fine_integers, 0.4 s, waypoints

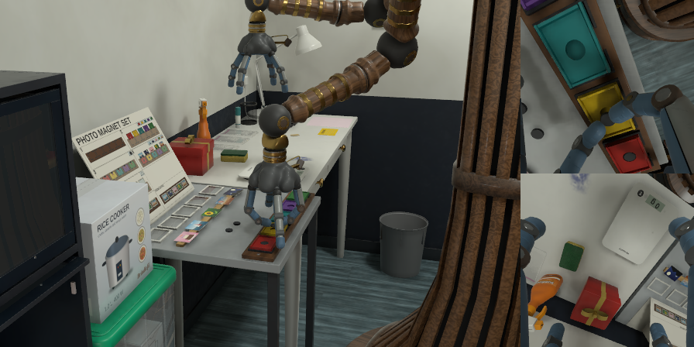R 745 -177 302, 0 0 -100, 0 100 0, 195, tips 0 -110 179, 109 0 179, 0 109 179, -109 0 179. L 385 312 30, 0 0 -100, -80 -60 0, 14, tips 0 17 162, 139 0 163, 0 -17 162, -137 0 165. Base. Camera -343 1548 631, 50 -81 -30, -85 -53 0
74490,-17678,30228,-8,-31399,-24,19540,0,-10958,17893,10938,2,17899,1,10938,17899,-10937,2,17900,38514,31207,2988,-28111,14001,16,1368,0,1672,16211,13941,-1,16341,26,-1656,16238,-13695,-10,16515,0,0,0

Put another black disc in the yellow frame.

74471,-17692,30224,-8,-31409,-27,19540,0,-10955,17894,10935,2,17901,1,10935,17901,-10935,2,17901,38465,31217,2270,-28114,14004,15,1244,0,1621,16184,14104,-2,16235,26,-1605,16190,-13741,-9,16443,-15,-8,-4
